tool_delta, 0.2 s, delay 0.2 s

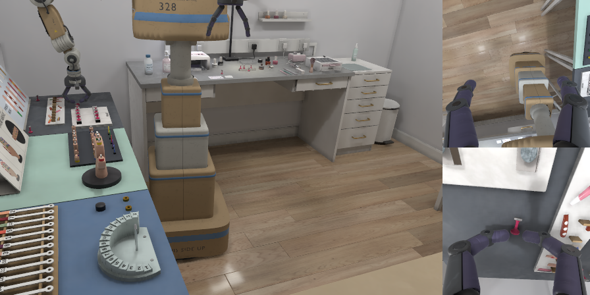R -657 633 1746, -7 98 16, -92 0 -39, 18, tips 0 -18 130, 0 16 131. L 38 225 1450, 0 100 0, -98 0 -19, 126, tips 0 75 146, 0 -74 147. Base. Camera 1412, 2 43 90, 100 -5 0

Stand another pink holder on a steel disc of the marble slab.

R500500500500500500501t500500500i500500500 L500500500500500500500 B500500500
